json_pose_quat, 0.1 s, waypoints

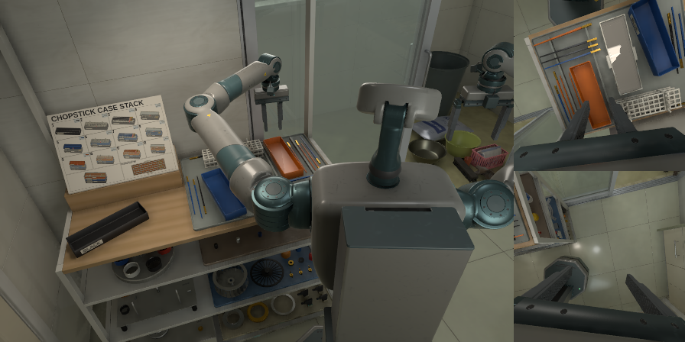R 469 -379 278, 0 0 -100, 0 -100 0, 128. L 686 280 193, -1 -1 -100, -20 98 0, 46. Base. Camera -570 186 951, 78 11 -61, 8 -99 -7
{"right": {"position": [0.469, -0.379, 0.278], "rotation": [0.001, -1.000, 0.000, 0.001], "gripper": 0.128}, "left": {"position": [0.686, 0.280, 0.193], "rotation": [0.008, 0.103, -0.995, 0.003], "gripper": 0.046}, "base": [0.000, 0.000, 0.000]}

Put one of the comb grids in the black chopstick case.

{"right": {"rotation": [0.000, -1.000, 0.000, 0.000]}, "left": {"position": [0.756, 0.398, 0.091], "rotation": [0.000, 0.155, -0.988, 0.002], "gripper": 0.020}, "base": [0.000, -0.001, -0.001]}
